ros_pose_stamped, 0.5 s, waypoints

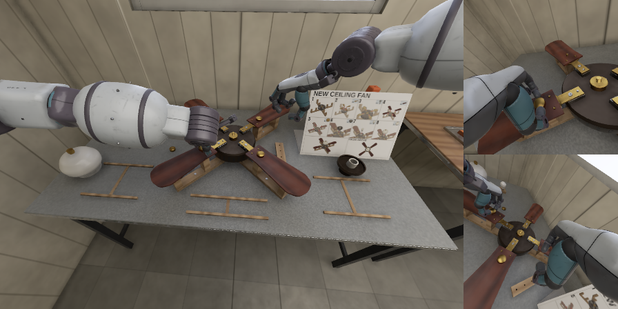R 734 -92 274, 0 1 -100, 65 76 1, 16, tips 24 33 134, 25 84 136, 9 54 93. L 645 203 145, 13 -5 -99, -64 -77 -5, 12, tips 24 -35 133, 27 -79 135, 9 -55 79. Base. Camera 217 13 620, 66 11 -75, 16 -99 0
right_pose: {position: {x: 0.7340, y: -0.0921, z: 0.2735}, orientation: {x: -0.345, y: -0.939, z: -0.004, w: 0.001}}
right_gripper: {position: 0.0156}
right_thumb: {thumb_x: 0.0242, thumb_y: 0.0330, thumb_z: 0.1336}
right_index: {index_x: 0.0254, index_y: 0.0837, index_z: 0.1356}
right_middle: {middle_x: 0.0087, middle_y: 0.0543, middle_z: 0.0927}
left_pose: {position: {x: 0.6448, y: 0.2033, z: 0.1447}, orientation: {x: -0.938, y: 0.341, z: -0.068, w: 0.000}}
left_gripper: {position: 0.0123}
left_thumb: {thumb_x: 0.0243, thumb_y: -0.0347, thumb_z: 0.1330}
left_index: {index_x: 0.0266, index_y: -0.0794, index_z: 0.1352}
left_middle: {middle_x: 0.0086, middle_y: -0.0554, middle_z: 0.0789}
base: {forward: 0.0000, left: 0.0000, turn_left: 0.000}

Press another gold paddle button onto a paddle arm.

right_pose: {position: {x: 0.7339, y: -0.0917, z: 0.2739}, orientation: {x: -0.345, y: -0.939, z: -0.004, w: 0.001}}
right_gripper: {position: 0.0154}
right_thumb: {thumb_x: 0.0243, thumb_y: 0.0328, thumb_z: 0.1337}
right_index: {index_x: 0.0253, index_y: 0.0837, index_z: 0.1351}
right_middle: {middle_x: 0.0087, middle_y: 0.0539, middle_z: 0.0925}
left_pose: {position: {x: 0.6484, y: 0.2051, z: 0.1287}, orientation: {x: -0.938, y: 0.340, z: -0.064, w: -0.015}}
left_gripper: {position: 0.0000}
left_thumb: {thumb_x: 0.0253, thumb_y: -0.0388, thumb_z: 0.1319}
left_index: {index_x: 0.0266, index_y: -0.0730, index_z: 0.1340}
left_middle: {middle_x: 0.0086, middle_y: -0.0555, middle_z: 0.0790}
base: {forward: -0.0001, left: 0.0000, turn_left: 0.000}
